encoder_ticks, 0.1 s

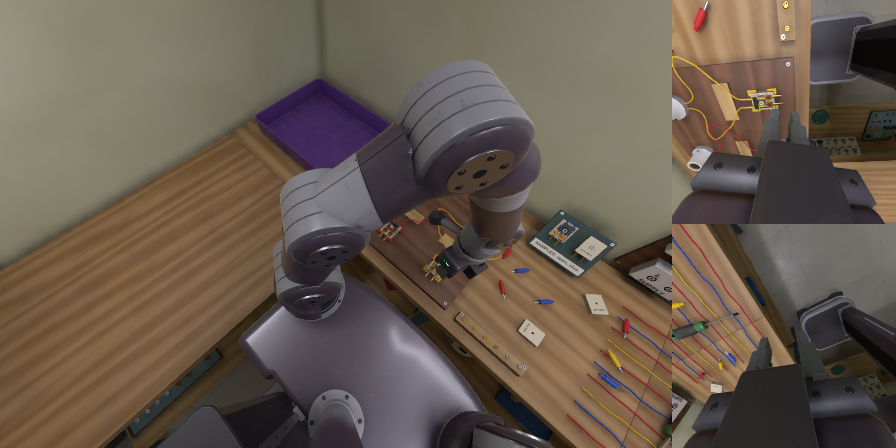R joints 64 15 10 120 0 35 43, 204 -480 166, 0 0 -100, -95 30 0, 40. L joints -34 12 24 116 -2 28 -71, 322 18 125, 1 1 -100, -96 27 -1, 16. Torso joints 699. Base. Camera -14 45 742, 34 34 -88, 71 -70 0
2774,2214,2167,3410,2052,2447,2540,40,1666,2184,2322,3367,2030,2365,1241,16,699,0,0,2048

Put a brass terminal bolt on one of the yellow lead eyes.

2818,2253,2152,3350,2043,2482,2565,40,1577,2195,2328,3361,2042,2354,1109,16,699,0,0,2048
